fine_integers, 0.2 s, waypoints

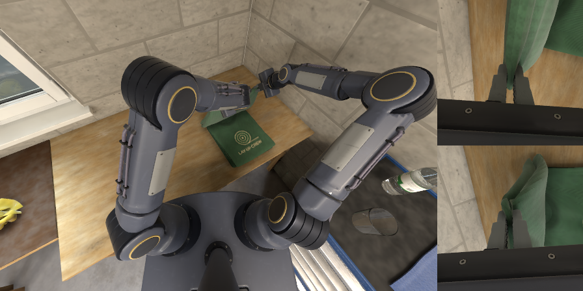R 654 -219 1036, 57 30 -76, -68 -35 -64, 7. L 550 -19 1037, 57 30 -76, -68 -36 -64, 8. Base. Head -2 61. Camera 39 -5 1584, 48 -2 -88, -4 -100 0
65423,-21907,103589,-21377,12957,-4644,658,55024,-1894,103705,-21405,12908,-4681,764,0,0,0,-423,10636

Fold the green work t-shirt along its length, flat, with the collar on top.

65337,-21904,103481,-21372,12953,-4639,536,54873,-1922,103576,-21398,12915,-4671,583,-4,-9,-4,-440,10632
